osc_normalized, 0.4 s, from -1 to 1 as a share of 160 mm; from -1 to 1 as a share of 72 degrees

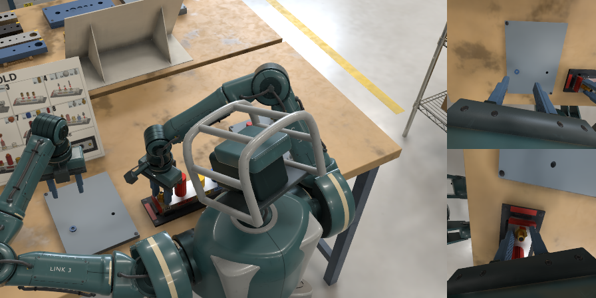R 325 90 54, 0 0 -100, 92 39 0, 33. L 378 314 146, 1 0 -100, -19 -98 0, 50. Base. Camera -505 400 1138, 60 -36 -72, -48 -87 3

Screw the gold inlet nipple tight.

[-0.005, 0.005, 0.002, 0.000, 0.001, 0.604, 0.40, 0.000, 0.000, 0.000, 0.000, 0.000, 0.000, 0.08, 0.000, 0.000, 0.000]
